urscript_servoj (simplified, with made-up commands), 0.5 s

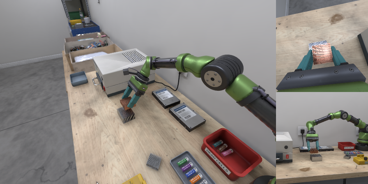R joints -14 61 -11 51 26 85 55, 573 222 82, -1 61 -80, 100 2 0, 60. Camera 107 385 516, 71 -34 -61, -45 -89 -3
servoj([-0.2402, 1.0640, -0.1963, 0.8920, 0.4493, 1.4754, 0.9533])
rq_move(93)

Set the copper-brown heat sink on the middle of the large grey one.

servoj([-0.2818, 1.0343, -0.1832, 0.9900, 0.4915, 1.3886, 0.9588])
rq_move(120)
